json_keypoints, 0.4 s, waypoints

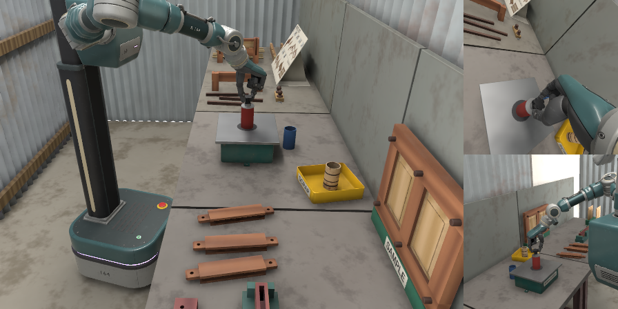R 545 -34 192, 1 0 -100, 52 86 0, 12, tips 16 27 124, 15 65 126, 6 45 63, -10 42 56, -22 42 51. Base. Camera 826 -1179 634, -24 84 -48, 96 29 1
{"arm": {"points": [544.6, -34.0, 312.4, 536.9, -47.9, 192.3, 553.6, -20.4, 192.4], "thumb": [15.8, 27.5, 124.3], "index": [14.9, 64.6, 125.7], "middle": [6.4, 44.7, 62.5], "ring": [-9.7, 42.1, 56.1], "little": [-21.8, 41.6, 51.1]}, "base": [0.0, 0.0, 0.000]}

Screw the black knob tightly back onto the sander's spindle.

{"arm": {"points": [543.6, -33.0, 312.5, 536.7, -39.3, 192.4, 552.5, -27.1, 192.6], "thumb": [16.1, 35.0, 122.3], "index": [15.9, 55.6, 122.7], "middle": [6.4, 44.8, 62.9], "ring": [-10.7, 43.1, 56.1], "little": [-21.4, 41.3, 51.4]}}
